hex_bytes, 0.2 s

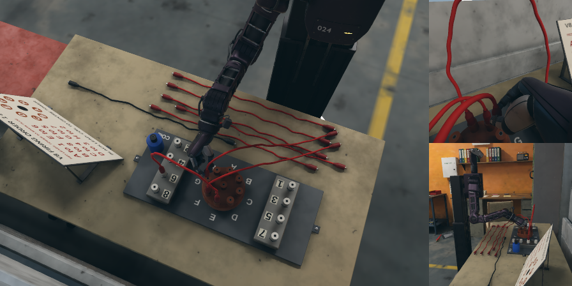R -29 1031 380, 32 68 -67, -90 0 -43, 3, tips 12 29 104, 13 52 105, 6 38 53, -9 36 47, -18 35 43. Base. Camera 1178, 0 91 41, 100 1 0

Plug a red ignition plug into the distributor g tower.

800800800800800800FFF800800800800800800800800800800800800800800800800800800
